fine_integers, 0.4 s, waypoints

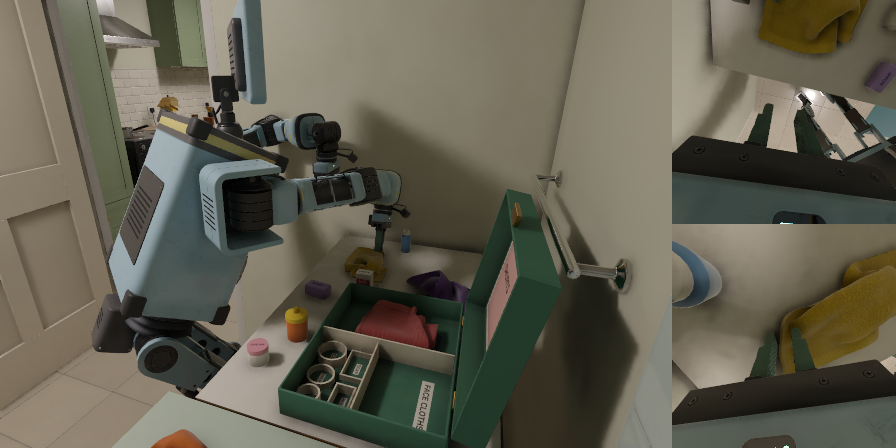R 582 -83 823, -28 -18 -94, -78 -53 33, 21. L 432 10 1014, 0 0 -100, -82 -58 0, 30. Base. Camera -237 -1012 1389, 53 77 -36, 82 -57 0
58179,-8274,82317,25042,-13292,-2350,2100,43160,976,101407,-27901,14427,-53,2962,0,0,0

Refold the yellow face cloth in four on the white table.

59296,-9130,88561,26084,-13815,-1515,2400,43153,974,101413,-27900,14427,-54,2962,-2,-5,-2
